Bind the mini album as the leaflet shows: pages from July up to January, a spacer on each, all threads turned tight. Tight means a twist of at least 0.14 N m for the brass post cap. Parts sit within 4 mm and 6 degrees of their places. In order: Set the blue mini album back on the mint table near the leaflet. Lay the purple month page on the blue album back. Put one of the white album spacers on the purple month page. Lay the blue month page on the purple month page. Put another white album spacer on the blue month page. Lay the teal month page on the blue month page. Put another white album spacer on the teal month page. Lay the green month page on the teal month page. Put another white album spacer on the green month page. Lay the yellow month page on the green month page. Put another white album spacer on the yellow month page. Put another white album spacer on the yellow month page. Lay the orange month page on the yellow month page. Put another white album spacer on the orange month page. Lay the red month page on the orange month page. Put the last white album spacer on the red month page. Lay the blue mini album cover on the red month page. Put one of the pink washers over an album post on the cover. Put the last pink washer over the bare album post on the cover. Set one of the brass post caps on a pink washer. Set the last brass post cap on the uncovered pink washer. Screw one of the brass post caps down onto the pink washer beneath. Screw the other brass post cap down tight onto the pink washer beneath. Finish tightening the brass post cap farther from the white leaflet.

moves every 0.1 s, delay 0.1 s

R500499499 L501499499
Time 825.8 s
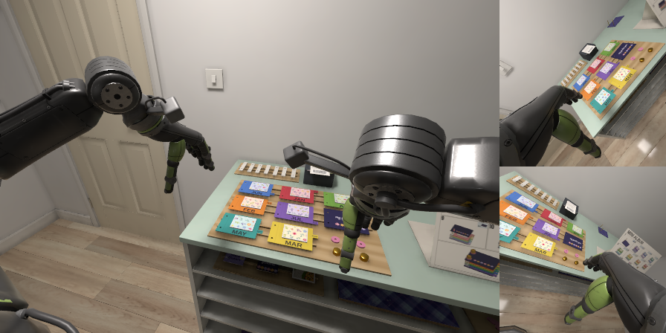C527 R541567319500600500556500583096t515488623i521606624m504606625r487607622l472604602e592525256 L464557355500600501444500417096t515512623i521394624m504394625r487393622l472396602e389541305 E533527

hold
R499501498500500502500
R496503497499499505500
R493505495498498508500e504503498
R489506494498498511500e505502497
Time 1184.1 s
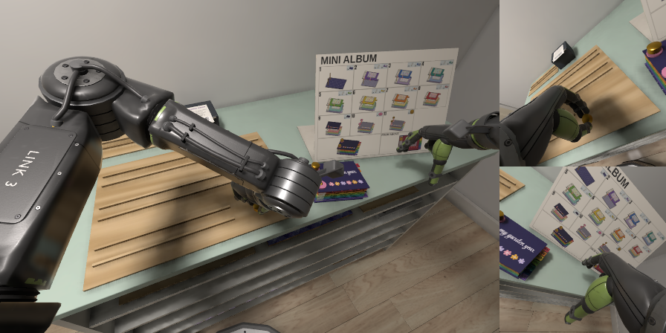C545 R600593346500600500492500600096t515489623i524604625m507606626r490540566l479539559e627552251 L500603324495600503545505411015t515470624i524440625m506440626r490459557l478458551e443535319 E506546

L499487499500486500500m499509496e514476492
L500481499500491500500t500484495i499507498e508480493
L499476500e503479492
L499480500e500481493
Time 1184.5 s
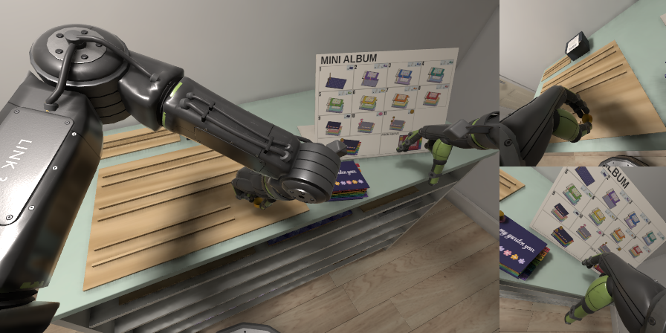C545 R600592346500600500492500600096t515489623i524604625m507606626r490540566l479539559e627552251 L500598324495600503563505422014t515469624i524440625m506441625r490457556l478458550e448525316 E506546

L499490499e500490496
hold
hold
hold
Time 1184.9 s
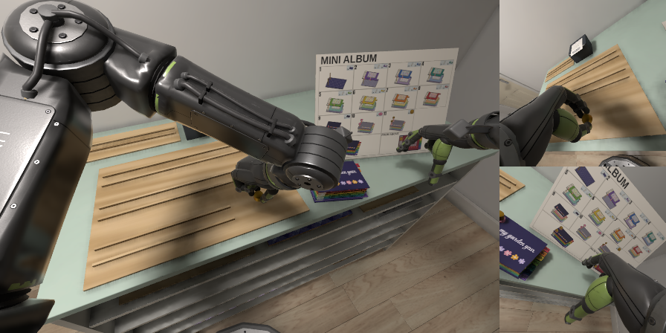C545 R600592346500600501491500600096t515489623i524604625m507606626r490540566l479539559e627552251 L500593324495600503563505422014t515469624i524440625m506441625r490457556l478458550e448520314 E506546

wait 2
R498498499
R497498498 B501498500
R495499498 B502496500
R495499498 B502495500
R494499497 B503494500
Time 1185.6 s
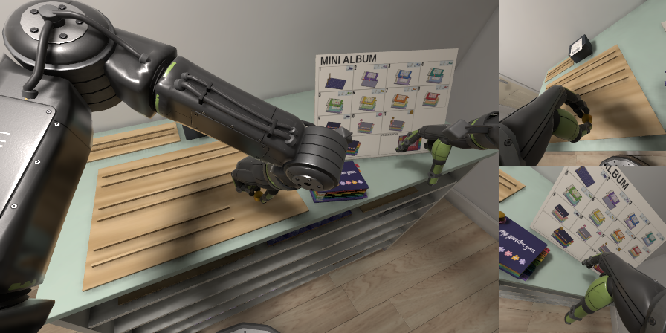C545 R599592346500600501492499600096t515489623i524604625m507606626r490540566l479539559e628552251 L501593324495600503563505422014t515469624i524440625m506441625r490457556l478458550e449520315 E506546

R491498496 B503493500
R490499496 B504492500
R489499496 B504491500
R489499496 B505490500
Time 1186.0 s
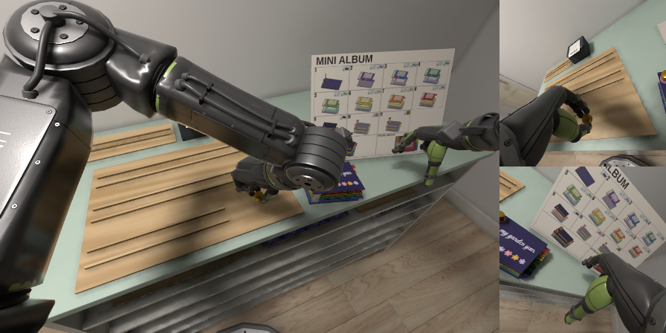C545 R596592345500600501491499600096t515489623i524604625m507606626r490540566l479539559e627552251 L501593324495600503563505422014t515469624i524440625m506441625r490457556l478458550e448520314 E506546

R487499495 B505489500
R486498495 B506488500
R485498495 B506487500
R485499494 B506487500
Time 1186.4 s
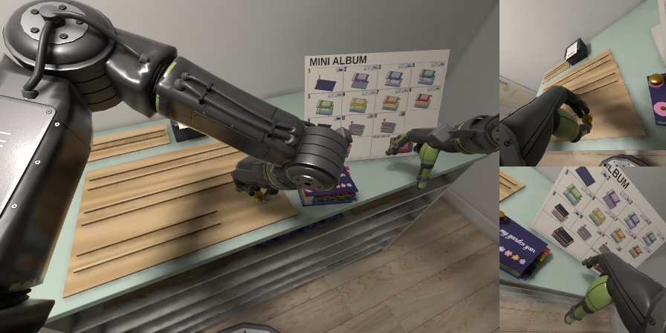C545 R591592343500600501492500600096t515489623i524604625m507606626r490540566l479539559e627552252 L501593324495600503563505422014t515469624i524440625m506441625r490457556l478458550e448520314 E506546

R485499494 B506486500
R483498494 B507486500
R483498494 B507485500
R484499494 Lt501485496i499506498m500510496 B507485500
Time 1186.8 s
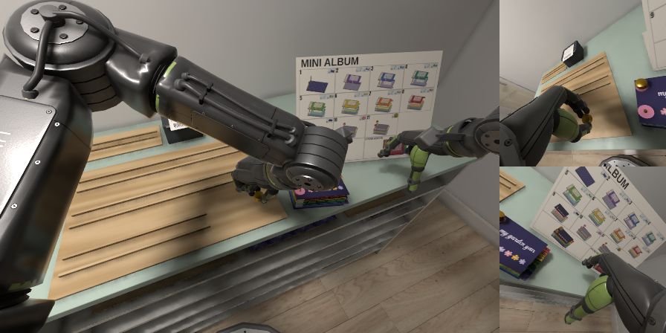C545 R584592341500600501492499600096t515489623i524604625m507606626r490540566l479539559e627552253 L501593324495600503563505422014t515469624i524440625m506441625r490457556l478458550e448520315 E506546

R484499493 B507485500
R484499493 B507485500
R483498494 B507485500
R483498494 B507486500
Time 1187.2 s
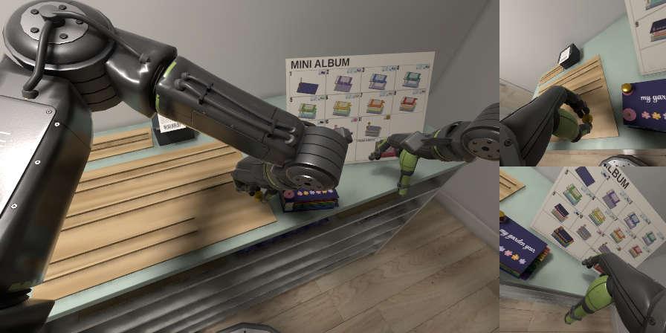C545 R577592338500600501492500600096t515489623i524604625m507606626r490540566l479539559e626552254 L501593324495600503563505422014t516470624i524440625m506441626r490457556l478458550e448520314 E506546

R484499494 B507486500
R484499495 B506486500
R485499495 B506487500
R486498494 B506488499
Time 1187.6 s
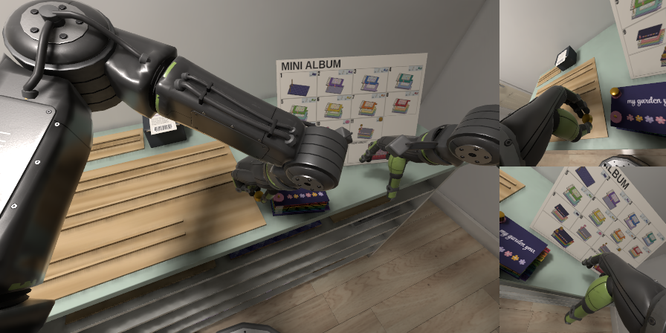C545 R571592336500600500492500600096t515489623i524604625m507606626r490540566l479539559e625553257 L501593324495600502563505422014t516470624i524440625m507441626r490457556l478458550e448520314 E506546

R487498495e498495506 B505488499
R488499496e498495505 B505489500
R489499495e498501504 B505490501
R490499495e498501505 B504491500
